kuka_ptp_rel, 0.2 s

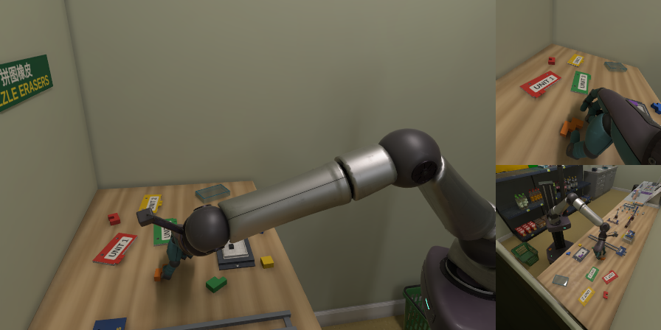R joints -36 53 -7 57 -44 59 123, 712 270 25, 38 15 -91, 45 -89 4, 25, tips 16 19 106, 16 74 107, 6 44 74, -10 40 66, -21 39 60. Torso joints 545. Base. Camera 361 713 512, 32 -85 -41, -93 -37 4

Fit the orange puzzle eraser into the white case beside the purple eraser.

PTP_REL {A1 -0.18, A2 0.89, A3 -0.28, A4 0.18, A5 -0.13, A6 -0.77, A7 0.85}
GRIP(22.6)
